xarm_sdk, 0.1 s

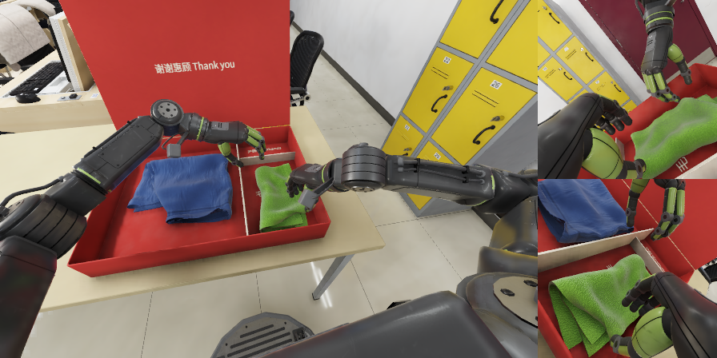R 379 -189 78, 0 1 -100, 95 33 0, 42, tips 15 18 125, 21 75 125, 4 75 125, -12 76 122, -27 78 109. L 515 -88 128, -8 -43 -90, 15 89 -44, 50, tips 15 -14 124, 21 -79 126, 4 -79 125, -13 -80 122, -27 -82 109. Base. Head -16 49. Camera 98 -23 521, 63 -18 -75, -28 -96 0
right.set_servo_cartesian([379.0, -189.3, 77.8, 179.9, -0.5, 109.0])
right.set_gripper_position(369)
right.move_thumb(15.2, 18.4, 124.8)
right.move_index(20.9, 75.1, 125.4)
right.move_middle(4.0, 75.1, 125.1)
right.move_ring(-12.5, 75.7, 121.6)
right.move_little(-27.3, 77.7, 109.2)
left.set_servo_cartesian([514.9, -88.3, 128.0, -154.1, -0.3, 169.9])
left.set_gripper_position(444)
left.move_thumb(15.2, -14.1, 124.4)
left.move_index(21.0, -79.3, 125.5)
left.move_middle(4.0, -79.3, 125.4)
left.move_ring(-12.7, -80.3, 121.9)
left.move_little(-27.4, -82.3, 109.4)
base.move(0.0, 0.0, 0.0)
head.move(-16.0, 48.6)

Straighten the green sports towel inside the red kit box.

right.set_servo_cartesian([380.4, -189.5, 72.7, 180.0, 0.0, 108.0])
right.set_gripper_position(363)
right.move_thumb(15.3, 18.7, 125.0)
right.move_index(20.9, 74.8, 125.4)
right.move_middle(4.0, 75.3, 125.2)
right.move_ring(-12.5, 75.8, 121.5)
right.move_little(-27.4, 77.8, 109.2)
left.set_servo_cartesian([514.9, -88.3, 127.9, -154.1, -0.3, 169.9])
left.move_thumb(15.3, -14.0, 124.4)
left.move_index(21.0, -79.5, 125.5)
left.move_middle(3.9, -79.0, 125.4)
left.move_ring(-12.8, -80.1, 121.9)
left.move_little(-27.5, -83.0, 109.3)
base.move(0.0, 0.2, 0.0)
